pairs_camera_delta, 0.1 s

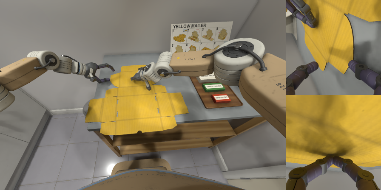R -46 -112 682, -39 -7 92, -85 42 -33, 0, tips 0 -7 145, 0 5 146. L -197 -121 661, 66 4 75, -51 76 41, 52, tips 0 35 146, 0 -34 147. Base. Head -5 52. Camera 1304, 0 -62 -79

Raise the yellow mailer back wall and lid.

R: position x=+1 y=+5 z=+5 rotation rx=-0.5 ry=-0.3 rz=-0.4 thumb thumb_x=+0 thumb_y=+26 thumb_z=-16 index index_x=+0 index_y=-37 index_z=-27 | L: position x=+6 y=-1 z=+0 grip=+1 thumb thumb_x=+0 thumb_y=+0 thumb_z=+0 index index_x=+0 index_y=-1 index_z=-1 | base forward=+0 left=+0 turn_left=+0.0
